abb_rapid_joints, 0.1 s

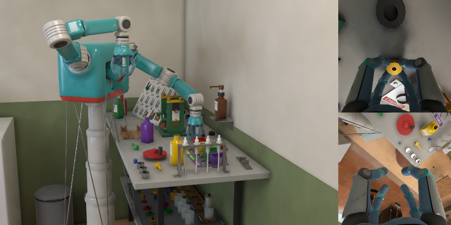R joints 105 99 -79 128 119 -96 113, 305 -352 418, -1 0 -100, 48 -88 0, 41, tips 0 -27 124, 27 0 123, 0 27 123, -27 0 123. L joints 61 18 -71 52 -112 73 74, 528 121 13, 0 -1 -100, 88 48 0, 23, tips 0 18 122, 19 0 122, 0 -18 122, -17 0 122. Torso joints 590. Base. Camera 1047 -2141 646, -28 94 -21, 96 28 0
T_ROB_R: MoveAbsJ [105.0,99.1,-79.1,128.0,119.4,-95.6,112.8], vmax, fine, tool0;
T_ROB_R: g_MoveTo 40.6;
T_ROB_R: Set_thumb [0.0,-27.2,123.7];
T_ROB_R: Set_index [26.9,0.0,123.1];
T_ROB_R: Set_middle [0.0,26.8,123.5];
T_ROB_R: Set_ring [-26.9,0.0,123.5];
T_ROB_L: MoveAbsJ [61.0,17.8,-70.5,52.0,-111.8,72.7,74.2], vmax, fine, tool0;
T_ROB_L: g_MoveTo 22.6;
T_ROB_L: Set_thumb [0.0,17.8,122.4];
T_ROB_L: Set_index [18.9,0.0,122.3];
T_ROB_L: Set_middle [0.0,-18.2,122.3];
T_ROB_L: Set_ring [-17.3,0.0,122.0];
Set_torso [590.3];
Set_base [0.0,0.0,0.0];

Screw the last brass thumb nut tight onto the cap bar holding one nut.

T_ROB_R: g_MoveTo 40.7;
T_ROB_R: Set_thumb [0.0,-27.7,123.6];
T_ROB_R: Set_index [26.3,0.0,123.8];
T_ROB_R: Set_middle [0.0,27.3,123.4];
T_ROB_R: Set_ring [-27.5,0.0,123.4];
T_ROB_L: MoveAbsJ [61.2,18.2,-70.4,52.8,-111.8,73.1,74.6], vmax, fine, tool0;
T_ROB_L: g_MoveTo 7.5;
T_ROB_L: Set_thumb [0.0,8.0,117.5];
T_ROB_L: Set_index [5.0,0.0,115.4];
T_ROB_L: Set_middle [0.0,-3.7,114.9];
T_ROB_L: Set_ring [-4.7,0.0,115.6];
Set_base [-0.2,0.0,0.0];
